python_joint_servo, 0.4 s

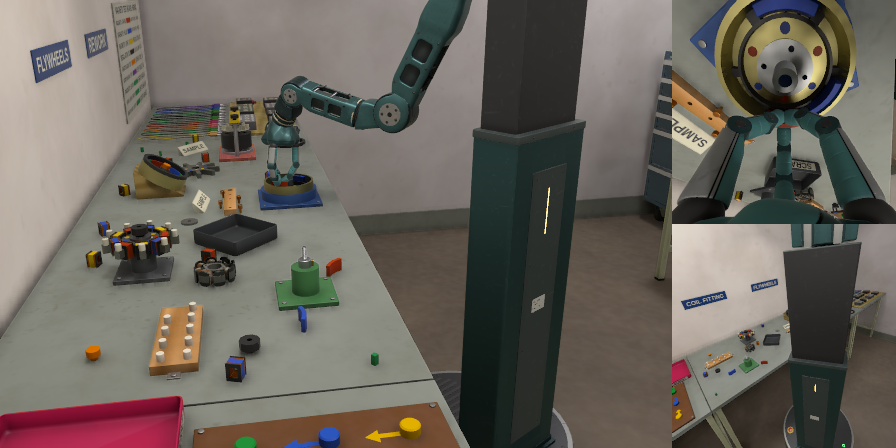R joints -26 18 87 -11 -70 -150, 497 204 849, -7 12 -99, -100 1 7, 4, tips 0 -7 152, 6 4 152, -14 8 152. Torso joints 727. Base. Camera -879 1125 1321, 73 -59 -34, -63 -77 -2
arm.servo_j([-0.453, 0.320, 1.515, -0.190, -1.225, -2.625])
arm.gripper.move(0.004)
arm.move_thumb(0.000, -0.007, 0.152)
arm.move_index(0.006, 0.004, 0.152)
arm.move_middle(-0.014, 0.008, 0.152)
torso.move(0.727)
base.move(0.000, 0.000, 0.000)

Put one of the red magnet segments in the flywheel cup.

arm.servo_j([-0.452, 0.320, 1.516, -0.190, -1.226, -2.625])
arm.gripper.move(0.008)
arm.move_thumb(0.000, -0.010, 0.152)
arm.move_index(0.009, 0.005, 0.152)
arm.move_middle(-0.016, 0.009, 0.152)
